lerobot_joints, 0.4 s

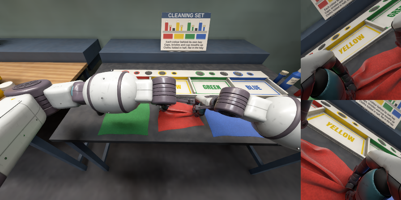R joints 80 68 -60 135 37 -79 70, 604 -259 20, 1 -1 -100, 100 -8 1, 0, tips 22 52 151, 30 71 154, 6 71 153. L joints 106 27 -84 125 39 -96 87, 613 -71 51, 0 0 -100, -100 7 0, 0, tips 22 -54 150, 30 -67 153, 6 -68 153. Torso joints 351. Base. Head 0 46. Camera 240 0 502, 70 0 -72, 0 -100 0
{"right_j1.pos": 80.5, "right_j2.pos": 68.3, "right_j3.pos": -60.5, "right_j4.pos": 135.3, "right_j5.pos": 37.2, "right_j6.pos": -79.0, "right_j7.pos": 69.5, "right_grip.pos": 0, "right_thumb_x.pos": 22.5, "right_thumb_y.pos": 51.6, "right_thumb_z.pos": 150.9, "right_index_x.pos": 30.2, "right_index_y.pos": 70.6, "right_index_z.pos": 153.5, "right_middle_x.pos": 6.1, "right_middle_y.pos": 71.3, "right_middle_z.pos": 153.3, "left_j1.pos": 106.2, "left_j2.pos": 27.3, "left_j3.pos": -84.5, "left_j4.pos": 124.8, "left_j5.pos": 39.5, "left_j6.pos": -96.5, "left_j7.pos": 87.4, "left_grip.pos": 0, "left_thumb_x.pos": 22.0, "left_thumb_y.pos": -54.4, "left_thumb_z.pos": 149.7, "left_index_x.pos": 29.6, "left_index_y.pos": -67.1, "left_index_z.pos": 152.7, "left_middle_x.pos": 6.3, "left_middle_y.pos": -68.4, "left_middle_z.pos": 152.5, "t1.pos": 351.1, "forward.pos": 0.0, "left.pos": 0.0, "turn_left.pos": 0.0, "pan.pos": 0.0, "tilt.pos": 45.8}

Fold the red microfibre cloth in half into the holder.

{"right_j1.pos": 81.0, "right_j2.pos": 68.4, "right_j3.pos": -59.8, "right_j4.pos": 135.4, "right_j5.pos": 38.9, "right_j6.pos": -79.3, "right_j7.pos": 69.2, "right_grip.pos": 0, "right_thumb_x.pos": 23.8, "right_thumb_y.pos": 66.9, "right_thumb_z.pos": 144.9, "right_index_x.pos": 29.7, "right_index_y.pos": 57.3, "right_index_z.pos": 148.7, "right_middle_x.pos": 6.0, "right_middle_y.pos": 65.2, "right_middle_z.pos": 151.3, "left_j1.pos": 106.3, "left_j2.pos": 27.1, "left_j3.pos": -84.3, "left_j4.pos": 124.8, "left_j5.pos": 39.7, "left_j6.pos": -96.8, "left_j7.pos": 87.4, "left_grip.pos": 0, "left_thumb_x.pos": 24.2, "left_thumb_y.pos": -65.7, "left_thumb_z.pos": 145.2, "left_index_x.pos": 29.1, "left_index_y.pos": -57.0, "left_index_z.pos": 148.5, "left_middle_x.pos": 6.5, "left_middle_y.pos": -64.8, "left_middle_z.pos": 150.8, "t1.pos": 351.0, "forward.pos": 0.1, "left.pos": 0.0, "turn_left.pos": 0.0, "pan.pos": 0.1, "tilt.pos": 45.8}
